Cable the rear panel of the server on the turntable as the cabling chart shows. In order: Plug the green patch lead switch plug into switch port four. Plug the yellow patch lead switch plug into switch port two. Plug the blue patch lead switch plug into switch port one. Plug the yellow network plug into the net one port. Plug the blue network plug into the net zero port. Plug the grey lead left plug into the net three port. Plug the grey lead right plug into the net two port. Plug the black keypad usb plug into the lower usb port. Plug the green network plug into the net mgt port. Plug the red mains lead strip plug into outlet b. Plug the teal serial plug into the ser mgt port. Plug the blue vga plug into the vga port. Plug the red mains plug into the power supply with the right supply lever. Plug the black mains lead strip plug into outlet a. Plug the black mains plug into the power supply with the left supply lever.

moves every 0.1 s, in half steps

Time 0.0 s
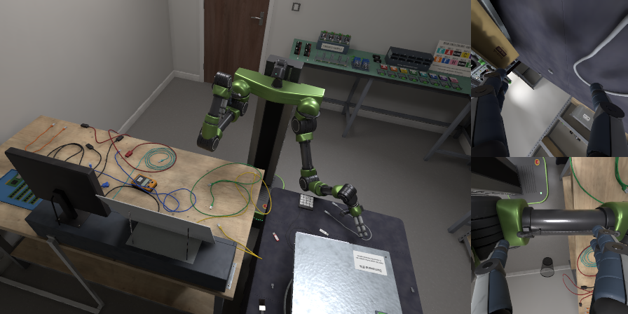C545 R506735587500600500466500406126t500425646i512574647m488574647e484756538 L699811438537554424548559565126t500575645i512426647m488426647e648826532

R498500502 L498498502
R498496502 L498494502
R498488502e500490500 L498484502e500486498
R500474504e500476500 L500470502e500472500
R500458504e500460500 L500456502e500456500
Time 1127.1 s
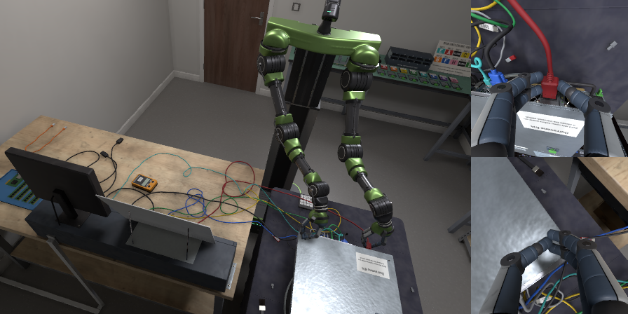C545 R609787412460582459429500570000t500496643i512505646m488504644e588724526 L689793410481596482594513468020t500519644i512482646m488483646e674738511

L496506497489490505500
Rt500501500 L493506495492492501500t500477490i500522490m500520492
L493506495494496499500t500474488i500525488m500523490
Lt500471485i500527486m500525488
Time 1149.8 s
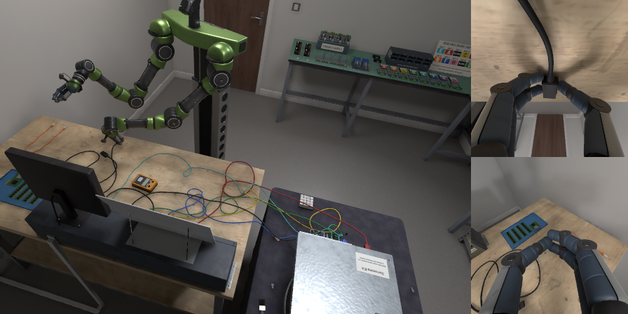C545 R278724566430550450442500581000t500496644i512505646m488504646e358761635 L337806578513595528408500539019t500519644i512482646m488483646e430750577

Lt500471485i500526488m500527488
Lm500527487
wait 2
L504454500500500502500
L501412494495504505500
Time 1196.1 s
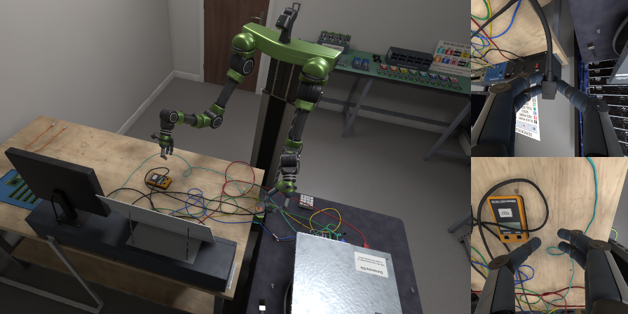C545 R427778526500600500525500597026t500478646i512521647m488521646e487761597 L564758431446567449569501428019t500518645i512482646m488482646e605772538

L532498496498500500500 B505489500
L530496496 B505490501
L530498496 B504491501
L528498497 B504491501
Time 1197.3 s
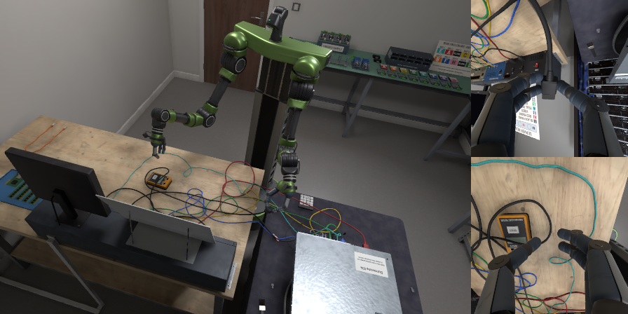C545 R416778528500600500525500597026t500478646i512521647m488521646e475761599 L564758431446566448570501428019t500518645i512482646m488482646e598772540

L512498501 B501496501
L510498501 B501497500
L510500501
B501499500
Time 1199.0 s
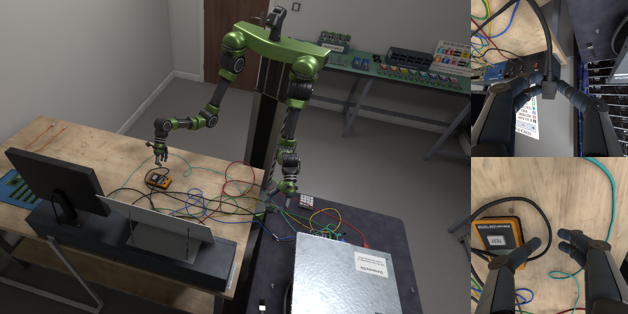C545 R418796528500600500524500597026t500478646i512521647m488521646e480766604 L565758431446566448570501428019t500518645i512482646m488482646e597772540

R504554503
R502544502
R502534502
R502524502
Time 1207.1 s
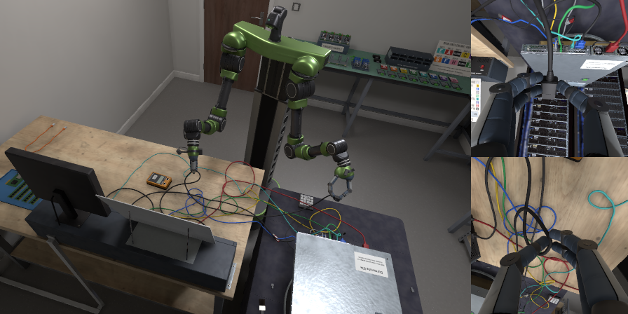C545 R468772495502599483490517598000t500491647i512508648m488509648e493764590 L645753450472566430593501464019t500518645i512482646m488482646e615775552

hold
hold
L499496504
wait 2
R500518504
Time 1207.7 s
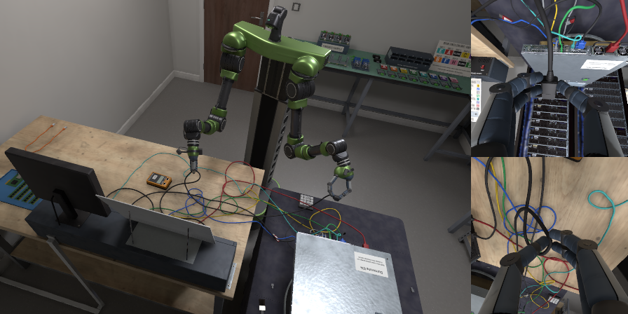C545 R468772495502599483490517598000t500491647i512508648m488509648e493764590 L645753451472566430593501464019t500518645i512482646m488482646e615775552

R499538504
R499562504
R499576504
R500586502
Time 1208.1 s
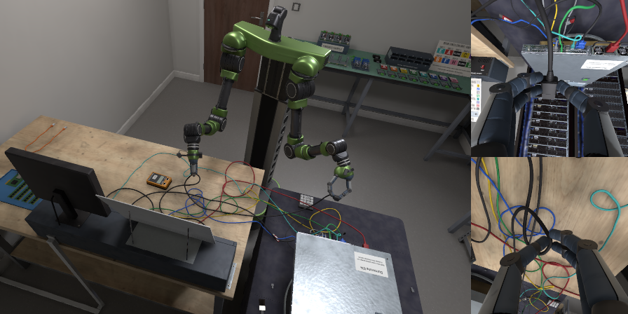C545 R468779495502599483490517598000t500491647i512508648m488509648e495766593 L645753451472566430593501464019t500518645i512482646m488482646e615775552

R500590502
R500584502
R499570504 Lt500473487i500527485m500523490
R499548504 Lt500478491i500523488m500519493
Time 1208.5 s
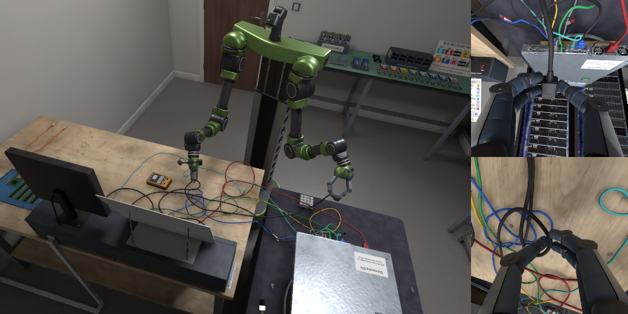C545 R468793495502599483490517598000t500491647i512508648m488509648e496768597 L645753451472566430593501464019t500519645i512482645m488482646e615775552

Lt500480492i500522489m500518494
Lt500479492
Lt500478491i500521490m500517494
Lt500476490i500522490m500518494
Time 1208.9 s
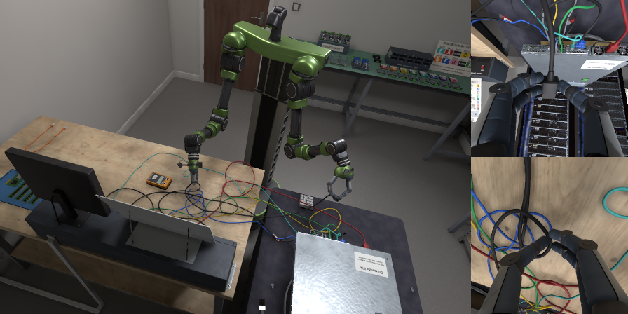C545 R468796495502598483490517598000t500491647i512508648m488509648e497769599 L645753451472566430593501464020t500520646i512483645m488483646e615775552

Lt500473487i500524488m500520492
Rt500513494m500489495 Lt500468484i500527486m500524490
Rt500499499i500504500m500503499
Rt500471502i500531502m500530502
Rt500451500i500544501m500547499
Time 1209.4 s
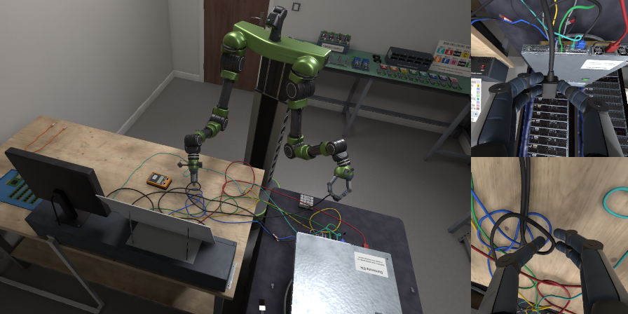C545 R468796495502598483490517598031t500476648i512523649m488524650e497769599 L645753451472566430593501464019t500519645i512483645m488483646e615775552

Rt500456499i500544498m500544498 Lt500472486i500525488m500522491
Rt500473496m500528496 Lt500477490i500521491m500518494
R500498502t500485496m500511498 Lt500478491i500520491m500517494
Rt500491497 Lt500476489i500521490m500518493
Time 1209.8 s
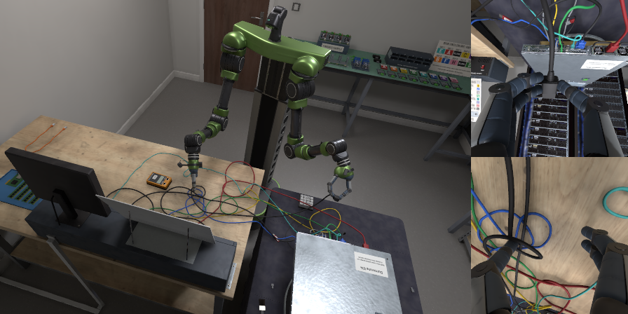C545 R468796495502598483490517598103t500438645i512558647m488559647e497769599 L645753451472566430593501464020t500520645i512482645m488483646e615775552

Rt500494498 Lt500477490i500521491
Li500520491m500517493
Rt500499500
Rt500501501
Rt500502501
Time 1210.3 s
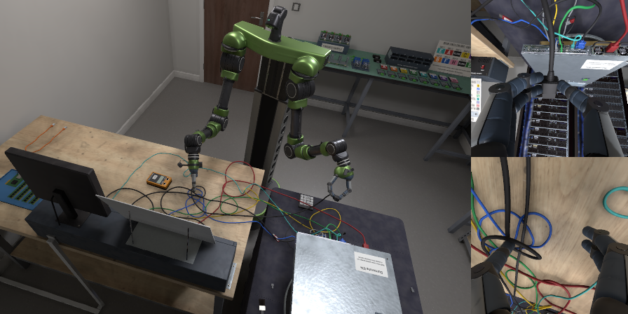C545 R468796495502598483490517598106t500436644i512559646m488559647e497769599 L645753451472566430593501464020t500520645i512482645m488483646e615775552

Rt500503501
R500494502
R500474502t500502501
R498448502t500502500
R498420502t500502500
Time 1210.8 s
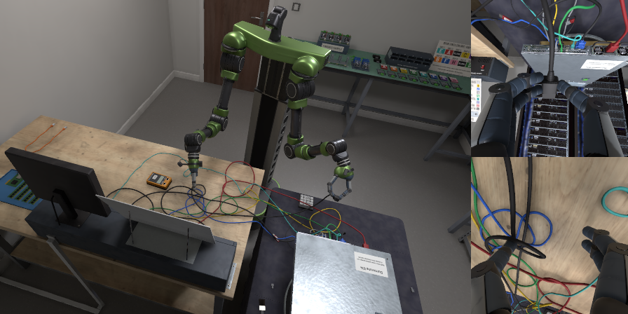C545 R468793495502598483490517598103t500439645i512559646m488559647e497768598 L645753451472566430593501464020t500520645i512482645m488483646e615775552

R493406505
R473408507502504500500
R449422510506510499500
R423448514508516499500
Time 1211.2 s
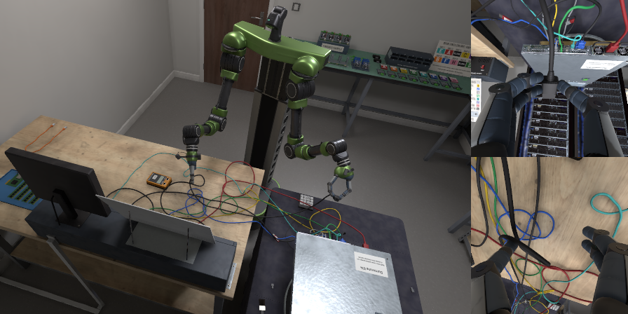C545 R465779495502599484492517598101t500440645i512559646m488559647e494766593 L645753451472566430593501464020t500520645i512482645m488483646e615775552

R407474515510520499500 Lt500474488i500522490m500519492
R397496517510522499500 Lt500471486i500524489m500522491
R393504517510524501500 Lt500468483i500527487m500524489
R391508517510524501500
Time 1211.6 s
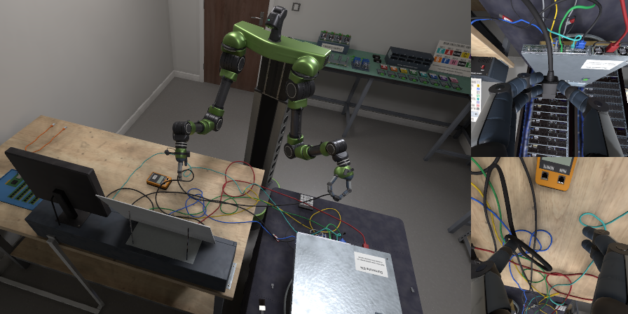C545 R450777497501599489503511599101t500440645i512559646m488559647e487762589 L645753451472566430593501464019t500519645i512482645m488483646e615775552

R391508517510524501500t500499501
R391510517508524501500
R392512519508524501500
R391510517508524501500
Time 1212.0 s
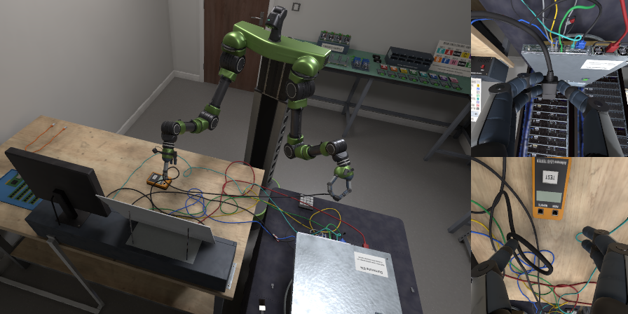C545 R433779500500600494516506599102t500440646i512559646m488559647e480757587 L645753451472566430593501464019t500519645i512482645m488483646e615775552

R393510517510524501500
R405508516508520501500t500499499
R425506513506516499500
R453504510504510500500t500500499
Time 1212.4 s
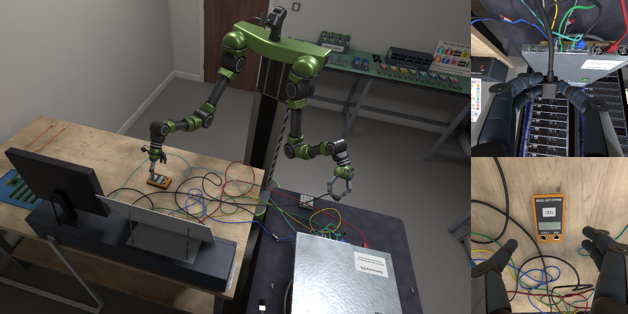C545 R418781502500600499527501596102t500439646i512559646m488559647e473752585 L645753451472566430593501464019t500519645i512482645m488483646e615775552

R475500507 Lt500471485i500525488m500523490
Lt500476489i500521491m500518493
Lt500478491i500520492m500517494
hold
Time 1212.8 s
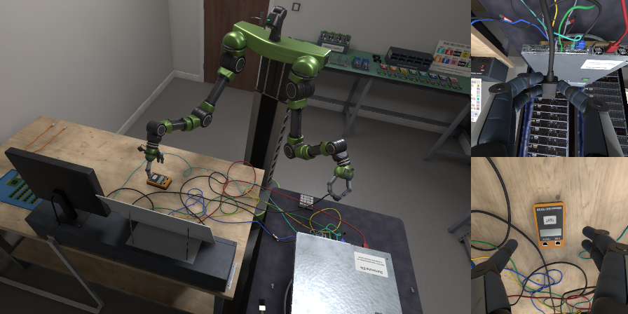C545 R414781502500600500529500596102t500440645i512559646m488559647e471751584 L645753451472566430593501464019t500519645i512482645m488483646e615775552

Lt500477490
R502504502
R504522501500502500500
R508542501
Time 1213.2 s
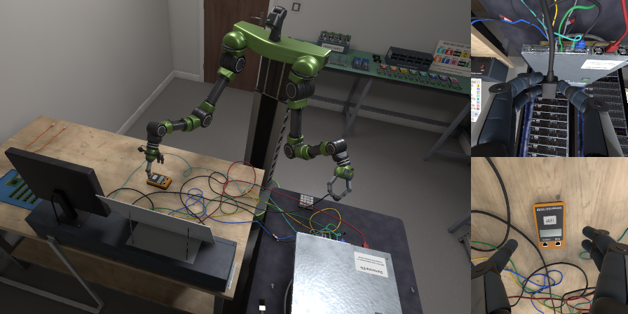C545 R415782502500600500529500596102t500440645i512559646m488559647e471751584 L645753451472566430593501464020t500519645i512482645m488483646e615775552

R510564499
R512576499498502500500
R508578501
R506570501
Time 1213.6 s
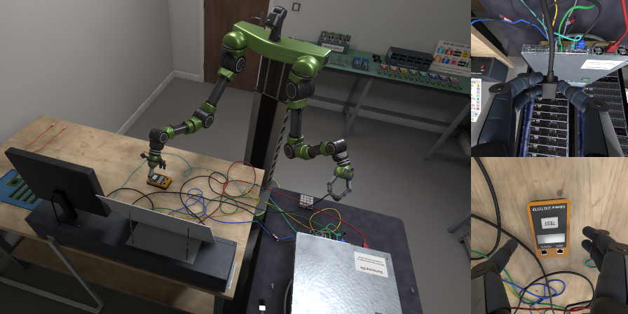C545 R416794502500600500530500595102t500440645i512559646m488559647e473753586 L645753451472566430593501464020t500519645i512482645m488483646e615775552

R502556502
R502546502
R500536504
R500526504
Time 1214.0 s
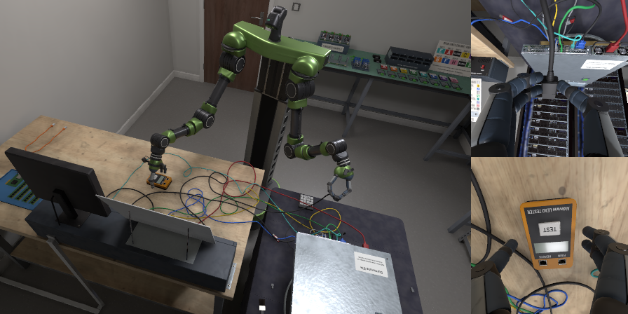C545 R417801502500600500530500595102t500440645i512559646m488559647e474755587 L645753451472566430593501464020t500519645i512482645m488483646e615775552

hold
R500506502
hold
hold
hold
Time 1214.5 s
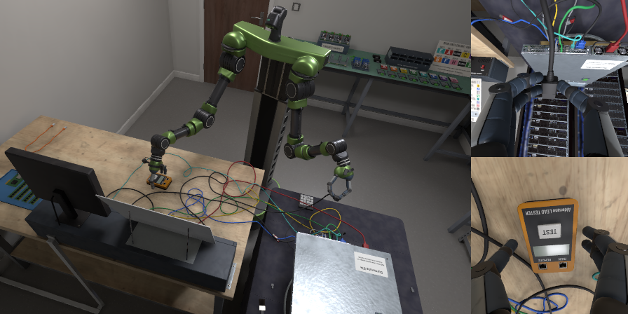C545 R417803502500600500530500595102t500440645i512559646m488559647e475755587 L645753451472566430593501464020t500519645i512482645m488483646e615775552

Rt500505500i500495500m500496500
Rt500513500i500488500m500488500
Rt500513500i500487500
Rt500513500i500488500m500488500
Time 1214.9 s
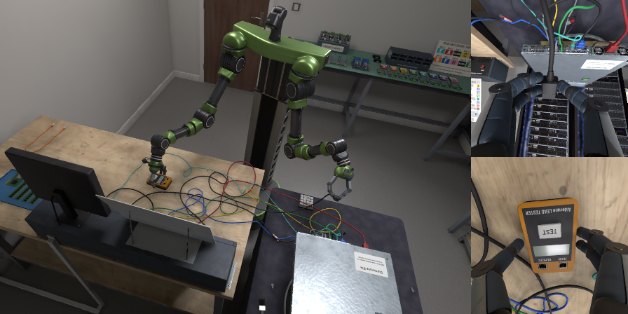C545 R417803502500600500530500595079t500452645i512547646m488549647e475755587 L645753451472566430593501464020t500519645i512482645m488483646e615775552

Rt500506500i500495500m500495500
Rt500504500i500501500m500495500
Rt500502500i500498500m500499500
Rt500507500i500494500m500496500
Rt500511500i500491500m500492500
Rt500512499i500490500m500491500
Rt500512499m500490500 Li500519492
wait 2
R500494502m500491499
R498488502
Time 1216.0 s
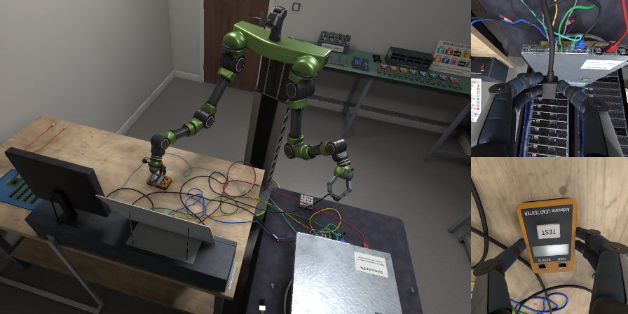C545 R417803502500600500530500595071t500456645i512545647m488545647e474755587 L645753451472566430593501464020t500519645i512482645m488483646e615775552

R490484499500502500500
R477482497500504502500
R461486491500506500500
R446490489500508500500
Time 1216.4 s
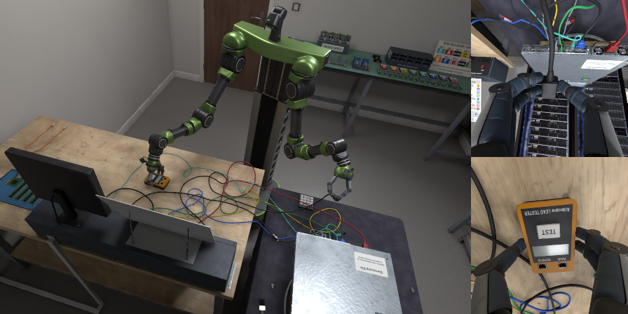C545 R413801500500600500532500595071t500456645i512545647m488545647e473753586 L645753451472566430593501464020t500519645i512482645m488483646e615775552

R434492484500510500500
R429496483500510500500
R436500484498508502500
R446504487498508502500
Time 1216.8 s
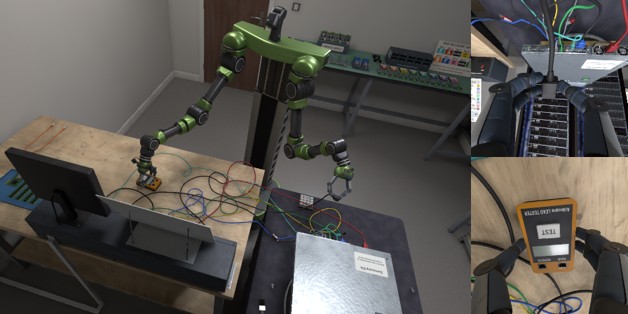C545 R402801497500600500537500593071t500456645i512545647m488545647e465744581 L645753451472566430593501464020t500519645i512482645m488483646e615775552

R463506493
R477506497
R490504499
R496504500
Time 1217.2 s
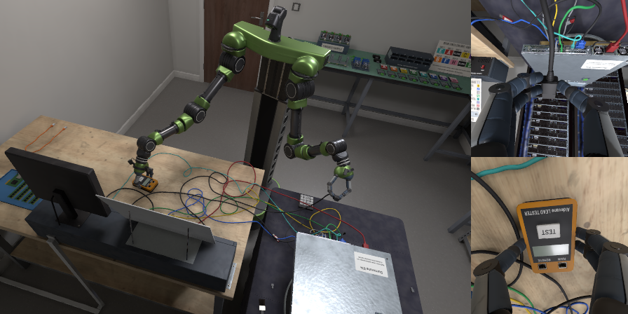C545 R398802496499600500539500592071t500456645i512545647m488545647e462739578 L645753451472566430593501464020t500519645i512482645m488483646e615775552

hold
hold
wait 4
Lt500476489i500518493
hold
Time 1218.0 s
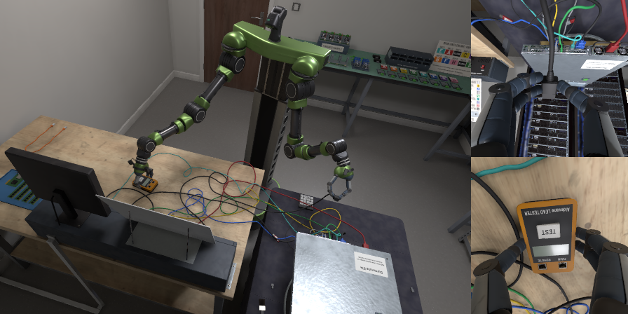C545 R398803496499600500539501592071t500456645i512545647m488545647e462738578 L645753451472566430593501464020t500519645i512482645m488482646e615775552

hold
Rt500509499i500492500m500493500
Rt500503500i500497500m500498500
Rt500499500i500501500m500501500
Rt500498500i500502500m500502500
Rt500497500i500503500m500503500
Rt500496500i500504500m500504500
Rt500491500i500508500m500507500
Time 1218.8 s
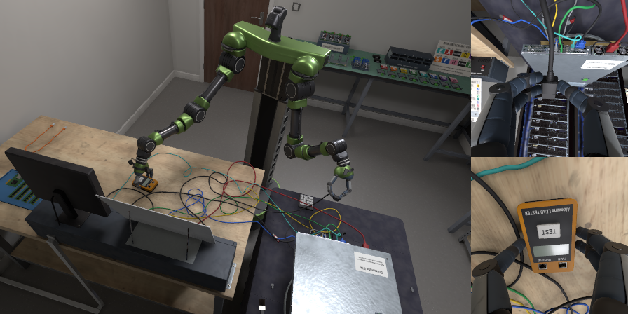C545 R398803496499600500539501592078t500453645i512548647m488548647e462738578 L645753451472566430593501464020t500519645i512482645m488482646e615775552

Ri500506500
hold
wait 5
R500496504
R500486504
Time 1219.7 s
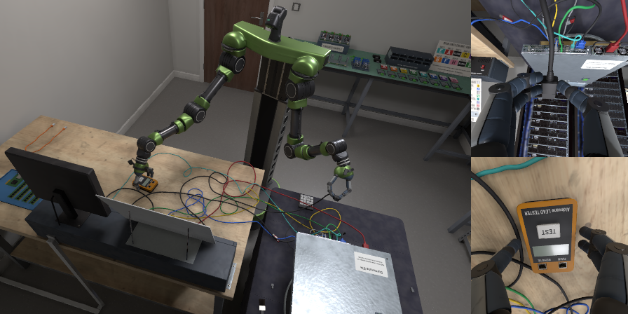C545 R398803496499600500539501592091t500445645i512554647m488554647e462738578 L645753451472566430593501464020t500519645i512482645m488482646e615775552

R500472504
R502446504
R502420504
R502394502
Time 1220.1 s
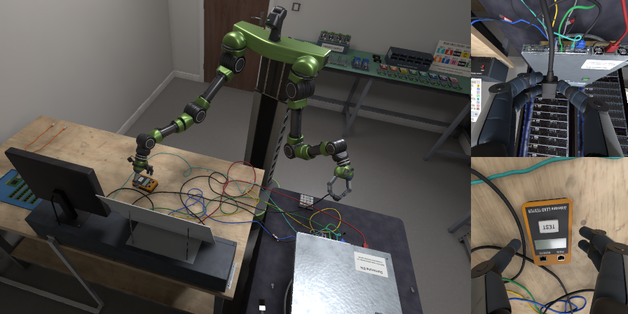C545 R398796496499600499539501592091t500445645i512554647m488554647e462739579 L645753451472566430593501464020t500519645i512482645m488482646e615775552

R500376504
R500376504
R500390504
R500426504
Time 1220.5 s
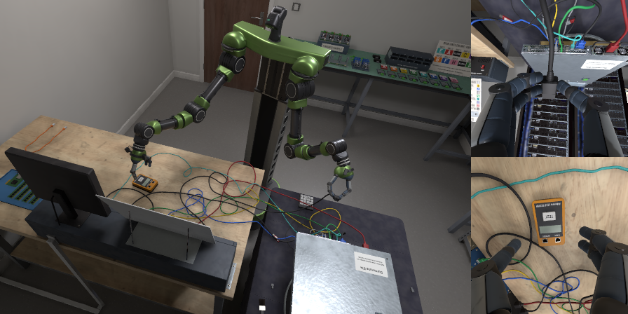C545 R398778496499600499539501592091t500445645i512554647m488554647e462738578 L645753451472566430593501464020t500519645i512482645m488482646e615775552

R500458502
hold
hold
hold
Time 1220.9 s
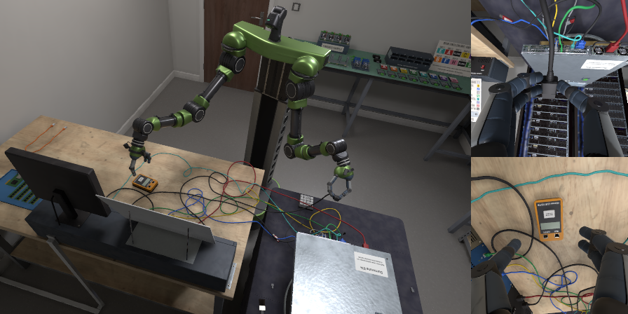C545 R398773496499600500539501592091t500445645i512554647m488554647e461736577 L645753451472566430593501464020t500519645i512482645m488482646e615775552

hold
R532494484503488506500t500505500i500496500m500495500
R566490466504472514500
R608486442505454526500t500505500i500495500m500495500
R634482429506442533500t500505500i500495500m500495500
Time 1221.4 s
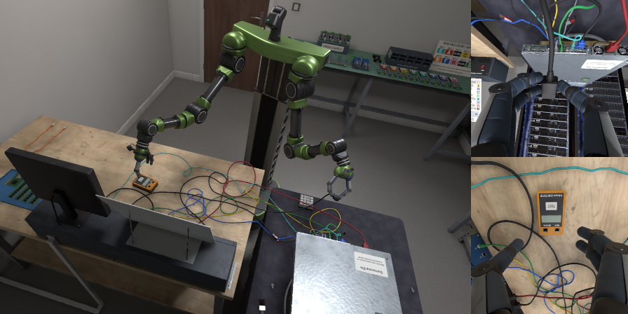C545 R406772492493600501528501596083t500450645i512550647m488549647e465738575 L645753451473566430593501464020t500519645i512482645m488482646e615775552

R652478423505436538500t500505500i500495500m500495500
R658474424503434542500t500505500i500495500m500495500
R660472428499434544500t500505500i500495500m500495500
R661470432496434547500t500505500i500495500m500495500
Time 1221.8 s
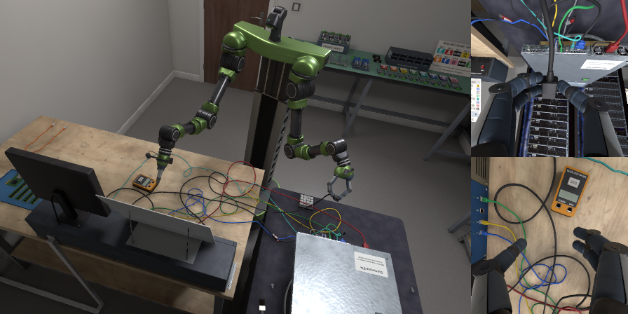C545 R429768479471596497493501600071t500456645i512544647m488544647e480745572 L645753451472566430593501464020t500519645i512482645m488482646e615775552

R662470438492436547500t500505500i500495500m500495500
R655470447488442548500t500505500i500495500m500495500
R620474463489456538500t500505500i500495500m500495500
R578482478491472523500t500505500i500495500m500495500
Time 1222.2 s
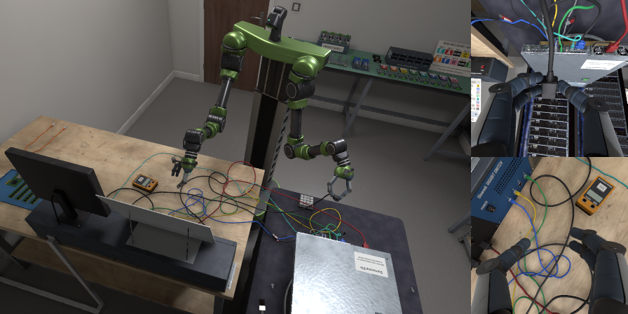C545 R453764470452585480461500592059t500462645i512539647m488538647e494752573 L645753451472566430593501464020t500519645i512482645m488482646e615775552

R539488491t500505500i500495500m500495500
R516496498t500505500i500495500m500495500
Rt500505500i500495500m500495500
Rt500505500i500495500m500495500 Li500518494m500518493
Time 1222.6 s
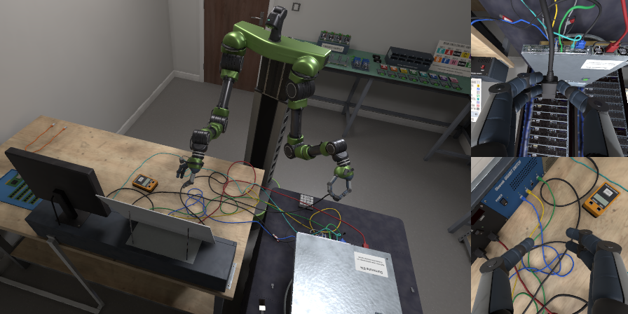C545 R458763468449583475456500590048t500468645i512533647m488532647e497753574 L645753451472566430593501464020t500519645i512482645m488482646e615775552

Rt500505500i500495500m500495500
Rt500505500i500495500m500495500
Rt500505500i500495500m500495500
Rt500505500i500495500m500495500
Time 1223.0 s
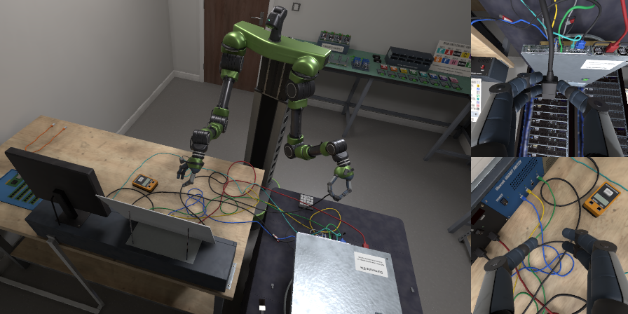C545 R458762468449583475456500590036t500474645i512527647m488526647e497753574 L645753451472566430593501464020t500519645i512481646m488482646e615775552

Rt500505500i500495500m500495500
Rt500505500i500495500m500495500
Rt500505500i500495500m500495500
Rt500505500i500495500m500495500
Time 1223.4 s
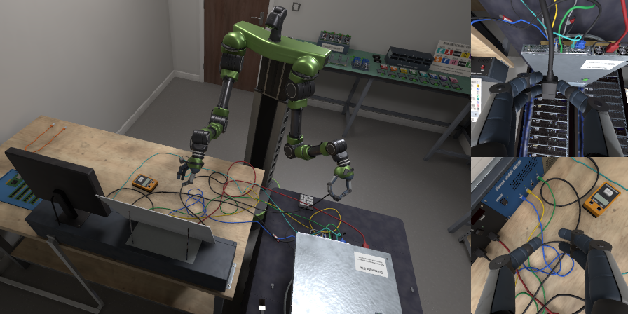C545 R458762468450583475456500590024t500480645i512521647m488521647e497753574 L645753451472566430593501464020t500519645i512481646m488482646e615775552

Rt500505500i500495500m500495500
Rt500505500i500495500m500495500 L499498504
Rt500505500i500494500m500495500 L494498503 B499501501
Rt500505500i500494500m500495500 L486498502 B499502502
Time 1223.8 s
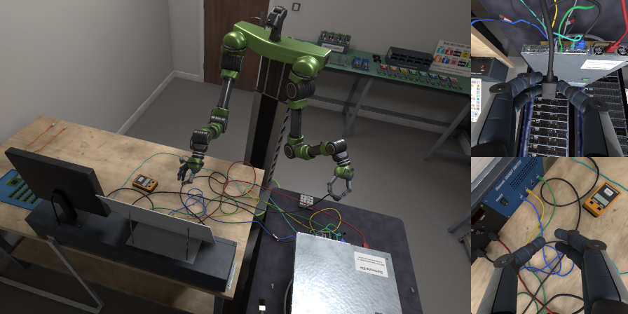C545 R458763468450583475456500590012t500486645i512515647m488515647e497753574 L645753451473566430593501464020t500519645i512481646m488482646e615775552

R500498504500500502500t500505500i500494500m500495500 L480498500500502500500 B498504504
Rt500505500i500494500m500494500 L471498497 B497505505
Rt500505500i500494500m500494500 L465498494500504500500 B496507506
Rt500504500i500494500m500494500 L457498495 B495508507
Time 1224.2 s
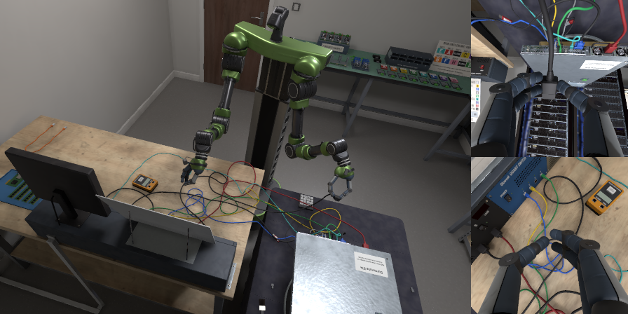C545 R463763466449582474454500589000t500492646i512508647m488508647e500753573 L646753451473566430593501464020t500519645i512481646m488482646e617775553

Rt500506498i500494498m500495498 L449498494500504500500 B494509508
Rt500518490i500485493m500486493 L441498493500504500500 B494510509
Rt500528481i500477487m500477487 L435496492500506500500 B493511510
Rt500525483i500479488m500479488 L430496490500506500500 B493512511
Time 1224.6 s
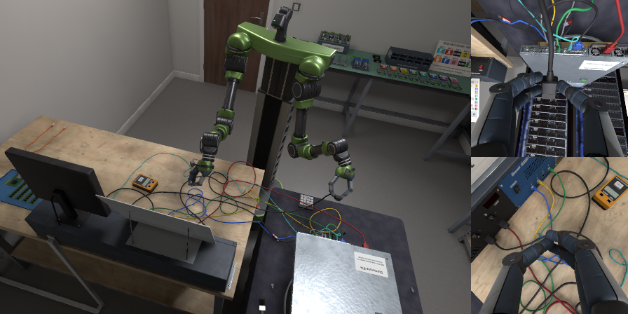C545 R472762463450582473452500588000t500499643i512502645m488502645e507753571 L647753451473566430594501465020t500519645i512481646m488482646e621776554

Rt500517490i500485492m500485493 L424498491500506500500 B492513512
Rt500508495i500492496m500492496 L420498490498506500500 B492513512
Rt500503499i500497499m500497499 L418498490498508500500 B491514512
Rt500497502i500502501m500502501 L414496488498508500500 B491514513
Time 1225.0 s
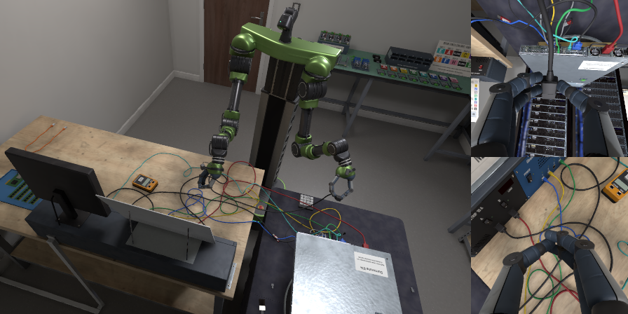C545 R484762460451582471449500586000t500500642i512502645m488502645e515753568 L647753451473566430594501465020t500519645i512481646m488482646e627776556

Rt500496502i500503501m500503501 L414496488500508500500 B491514513
Rt500496501 L414498488500508500500 B492514513
Ri500502500m500502500 L412498489500508500500 B492514513
L414498488500508500500 B492514513
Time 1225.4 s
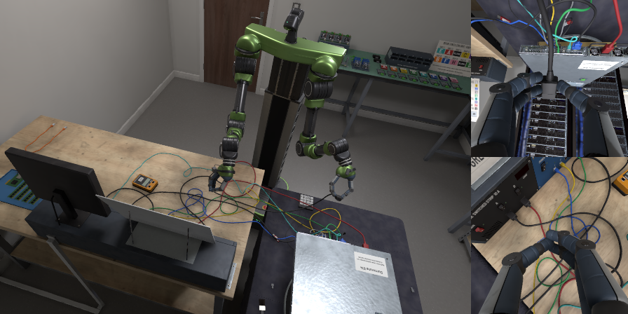C545 R496762457452582470446500584000t500498643i512503646m488504646e524753566 L648753451473566430594501465020t500519645i512481646m488482646e634776558

Rt500497501 L416498488 B491514512
Ri500502501m500502501 L418496490500506500500 B492513511
Rt500496501 L422496489500506500500 B492512511
L426496491500506500500 B493511511
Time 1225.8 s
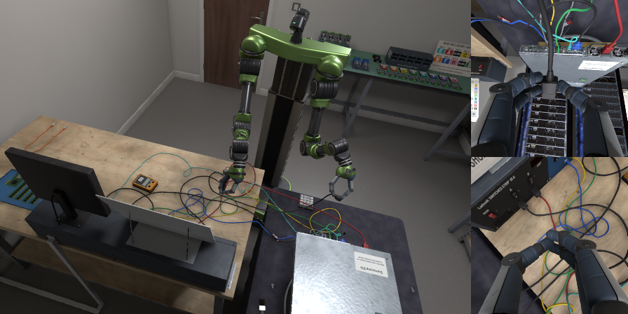C545 R510762453453582468443500582000t500498642i512504646m488504646e533753564 L648753451473566430594501465020t500519645i512481646m488482646e640776559

Ri500502501 L432498490500506500500 B494511510
Ri500503501m500502501 L439498493500506500500 B495510509
L445500493 B495508507
L453498496500504500500 B495507506
